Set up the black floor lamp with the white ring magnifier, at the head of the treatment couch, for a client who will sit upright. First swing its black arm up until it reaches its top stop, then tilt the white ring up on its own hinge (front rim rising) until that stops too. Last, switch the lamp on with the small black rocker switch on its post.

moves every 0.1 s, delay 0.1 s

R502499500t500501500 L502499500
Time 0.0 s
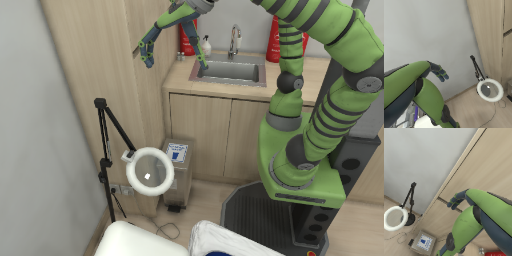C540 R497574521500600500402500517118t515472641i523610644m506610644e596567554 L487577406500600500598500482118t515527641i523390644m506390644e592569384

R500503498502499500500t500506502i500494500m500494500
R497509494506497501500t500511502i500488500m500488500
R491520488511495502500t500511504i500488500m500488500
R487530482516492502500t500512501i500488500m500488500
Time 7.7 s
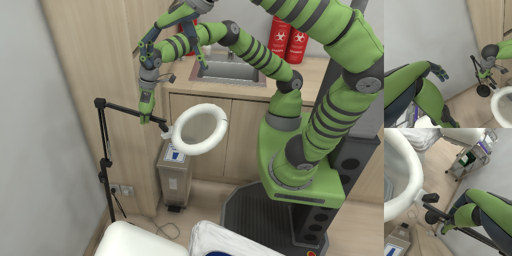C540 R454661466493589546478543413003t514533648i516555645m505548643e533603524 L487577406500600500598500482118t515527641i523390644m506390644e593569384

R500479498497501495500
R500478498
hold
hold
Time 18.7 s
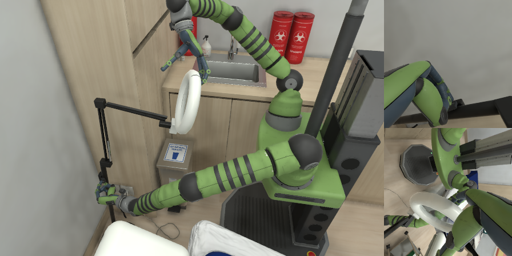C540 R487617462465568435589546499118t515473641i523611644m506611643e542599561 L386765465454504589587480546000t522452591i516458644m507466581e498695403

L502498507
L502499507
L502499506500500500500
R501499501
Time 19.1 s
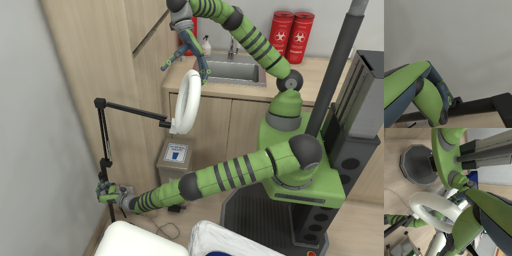C540 R488617462465568435589546499118t515472641i523611644m506611644e542599561 L386764466454504589586480546000t522452591i516458644m507466581e498694403

hold
R502499500 Li499501500
hold
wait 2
Li500502500
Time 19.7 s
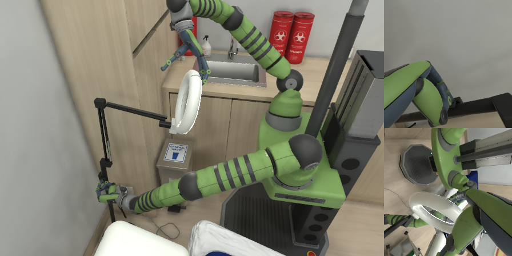C540 R488617462465568435589546499118t515472641i523611644m506611644e542599561 L386764465453504588586480547000t522452591i515458644m507466581e498694403

R502499502
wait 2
Li500501499
R501499501 L502500507
hold
Li500502499
hold
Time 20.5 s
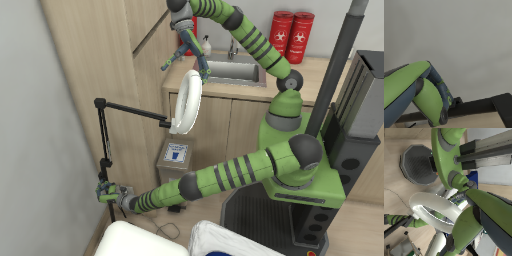C540 R488617462465568435589546499118t515472641i523611644m506611644e542599561 L386764466453504588586480547000t522452591i515458644m507466581e498694403

R504496505 L501499500
R508491510 L500499491
R514482519 L497497476
R520475525 L494494460
R523468531 L492490448i500499501
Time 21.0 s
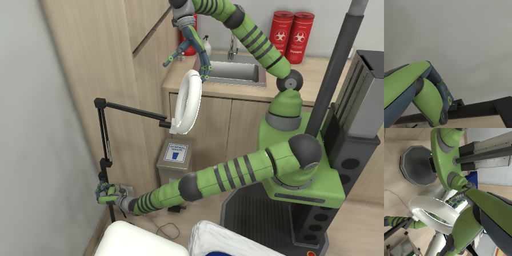C540 R491612467465568435589546499118t515472641i523611644m506611644e546597565 L385764460454504589586480546000t522452591i515460643m507466581e498694401

R525465535 L491487443
R524463536 L491483444
R523464535 L491479446
R518470529 L494480456
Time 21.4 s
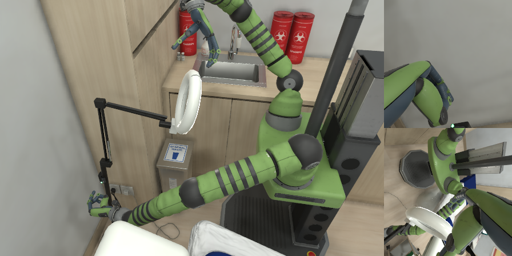C540 R499601478465567435589546499118t515472641i523611644m506611644e554592571 L382759441454504589586480546000t522452591i515459644m507466581e499691392

R513477522 L496483467
R509486514 L498488480
R506491509 L498492488
R504495505 L500495494
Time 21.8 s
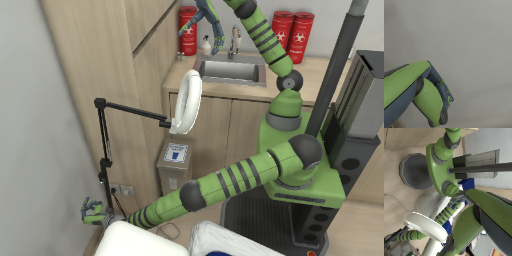C540 R502595484465568435589546499118t515472641i523611644m506611644e558591573 L380755432454504589586479546000t522452591i515459644m507466581e499688388

hold
L501498499
hold
hold
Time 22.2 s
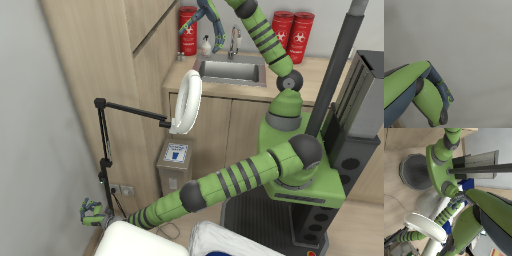C540 R502594485465568435589546499118t515472641i523611644m506611644e558590573 L380755431454504589586480546000t522452591i515459644m507466581e499687388

R502499500
hold
hold
hold
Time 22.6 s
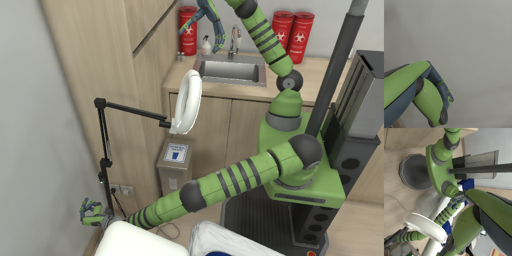C540 R502594485465568435589546499118t515472641i523611644m506611644e558590573 L380755431454504589586480546000t522452591i515459644m507466581e499687388

R502499500
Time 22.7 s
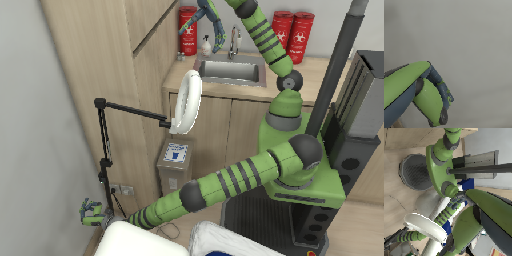C540 R502594485465568435589546499118t515472641i523611644m506611644e558590573 L380755431454504589586480546000t522452591i515459644m507466581e499688388

hold
hold
hold
hold
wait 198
done
